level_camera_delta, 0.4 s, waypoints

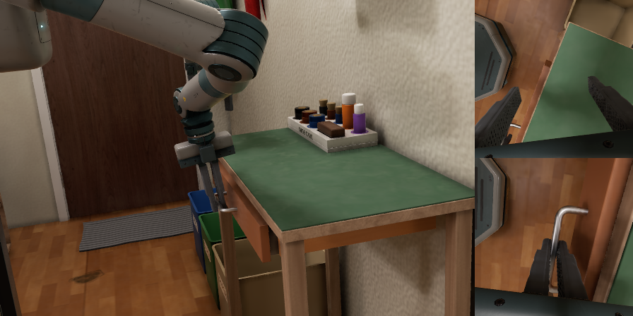R -88 469 1259, 12 99 3, 96 -13 23, 10. L -91 293 1530, 0 100 0, 74 0 68, 100. Base. Camera 1176, -2 27 96, 100 9 0

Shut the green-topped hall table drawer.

R510501502500501499490 L501500500500502500500 B500500500
